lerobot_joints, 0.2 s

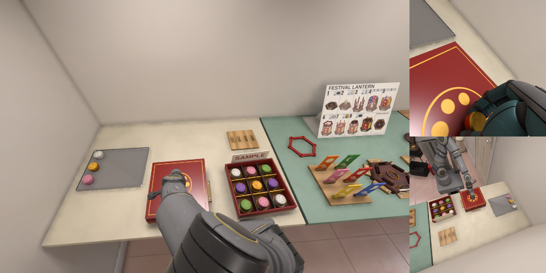R joints -113 28 -63 135 -28 12 84, 342 241 94, 0 0 -100, 100 0 0, 16, tips 13 24 104, 20 53 105, 6 52 105. Torso joints 580. Base. Head -5 48. Camera 18 153 731, 67 -6 -74, -8 -100 0
{"j1.pos": -112.6, "j2.pos": 28.0, "j3.pos": -63.4, "j4.pos": 134.6, "j5.pos": -28.4, "j6.pos": 11.6, "j7.pos": 83.7, "grip.pos": 20, "thumb_x.pos": 13.2, "thumb_y.pos": 23.7, "thumb_z.pos": 104.2, "index_x.pos": 19.6, "index_y.pos": 53.1, "index_z.pos": 105.0, "middle_x.pos": 5.7, "middle_y.pos": 52.5, "middle_z.pos": 104.8, "t1.pos": 580.3, "forward.pos": 0.0, "left.pos": 0.0, "turn_left.pos": 0.0, "pan.pos": -4.6, "tilt.pos": 47.6}

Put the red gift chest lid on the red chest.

{"j1.pos": -108.1, "j2.pos": 25.4, "j3.pos": -60.1, "j4.pos": 134.1, "j5.pos": -27.6, "j6.pos": 12.1, "j7.pos": 81.6, "grip.pos": 2, "thumb_x.pos": 14.3, "thumb_y.pos": 34.1, "thumb_z.pos": 101.5, "index_x.pos": 18.6, "index_y.pos": 46.8, "index_z.pos": 103.3, "middle_x.pos": 5.4, "middle_y.pos": 49.4, "middle_z.pos": 103.1, "t1.pos": 580.4, "forward.pos": 0.0, "left.pos": -0.2, "turn_left.pos": 0.0, "pan.pos": -4.7, "tilt.pos": 47.6}
